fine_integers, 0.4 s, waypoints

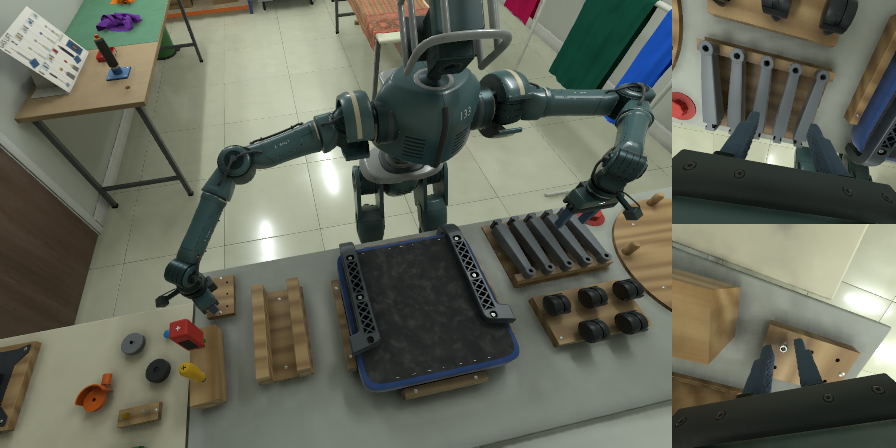R 335 -700 47, 0 0 -100, -84 -54 0, 26. L 365 326 222, 0 0 -100, 1 -100 0, 60. Base. Camera 766 -377 968, -57 8 -82, 18 98 -3
33496,-69993,4687,-27518,15136,-58,2643,36483,32591,22191,-31413,-93,-26,6024,0,0,0

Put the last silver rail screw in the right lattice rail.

33527,-70020,4244,-27529,15133,-64,2423,36485,32595,22195,-31413,-95,-28,6023,-2,-12,0
